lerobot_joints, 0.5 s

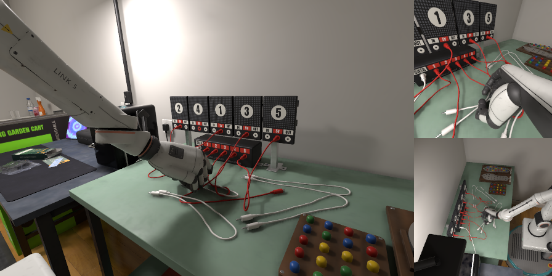R joints -11 -7 144 -93 29 149, 559 12 793, 45 27 -85, 52 -85 0, 3, tips 24 49 154, 25 85 157, 9 61 106, -14 57 94, -30 56 84. Torso joints 328. Base. Camera 125 -385 1097, 77 58 -28, 59 -81 -6
{"j1.pos": -10.9, "j2.pos": -7.2, "j3.pos": 143.8, "j4.pos": -93.5, "j5.pos": 29.1, "j6.pos": 148.6, "grip.pos": 2, "thumb_x.pos": 24.2, "thumb_y.pos": 48.8, "thumb_z.pos": 154.2, "index_x.pos": 25.2, "index_y.pos": 85.0, "index_z.pos": 156.6, "middle_x.pos": 8.6, "middle_y.pos": 61.4, "middle_z.pos": 105.5, "ring_x.pos": -13.9, "ring_y.pos": 57.4, "ring_z.pos": 94.3, "little_x.pos": -30.2, "little_y.pos": 55.9, "little_z.pos": 84.2, "t1.pos": 327.9, "forward.pos": 0.0, "left.pos": 0.0, "turn_left.pos": 0.0}

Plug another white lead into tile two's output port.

{"j1.pos": -10.9, "j2.pos": -7.2, "j3.pos": 143.9, "j4.pos": -95.0, "j5.pos": 28.8, "j6.pos": 150.6, "grip.pos": 2, "thumb_x.pos": 23.7, "thumb_y.pos": 48.6, "thumb_z.pos": 154.4, "index_x.pos": 26.2, "index_y.pos": 85.0, "index_z.pos": 156.6, "middle_x.pos": 8.3, "middle_y.pos": 61.7, "middle_z.pos": 106.0, "ring_x.pos": -13.9, "ring_y.pos": 57.7, "ring_z.pos": 93.8, "little_x.pos": -30.2, "little_y.pos": 55.9, "little_z.pos": 83.5, "t1.pos": 327.9, "forward.pos": 0.2, "left.pos": 0.0, "turn_left.pos": 0.0}
